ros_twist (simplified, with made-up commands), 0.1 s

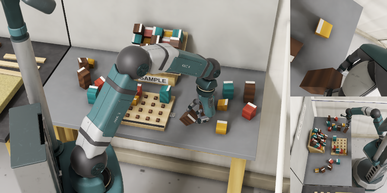R 481 211 106, -48 43 -76, 39 -67 -63, 23, tips 16 21 124, 15 72 125, 6 45 63. Base. Camera 52 -913 1270, 16 73 -66, 97 -25 -4

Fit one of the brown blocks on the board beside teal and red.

twist: {linear: {x: -0.039, y: 0.025, z: 0.004}, angular: {x: 0.27, y: -0.57, z: 1.40}}
gripper: {position: 0.007}
thumb: {thumb_x: -0.017, thumb_y: 0.006, thumb_z: 0.000}
index: {index_x: 0.000, index_y: 0.000, index_z: 0.000}
middle: {middle_x: 0.000, middle_y: 0.000, middle_z: 0.000}
cmd_vel: {linear: {x: 0.000, y: 0.000}, angular: {z: 0.00}}
